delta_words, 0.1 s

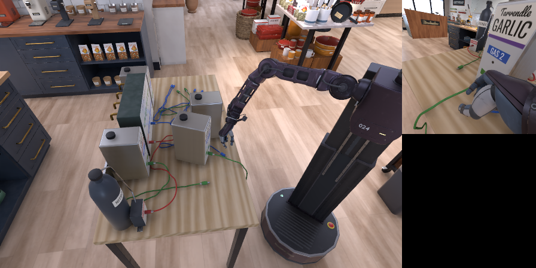R 145 880 782, 24 86 -45, -88 0 -47, 13, tips 13 21 104, 13 58 105, 6 37 62, -8 34 56, -18 33 50. Base. Camera 1830, 0 71 70, 100 0 0

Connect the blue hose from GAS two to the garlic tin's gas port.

R left 10 down 36 away 19 tipnear 1 cw 4 tipleft 1 open 1t500499500i500501500m500500500r500500500l500500500 B500500500
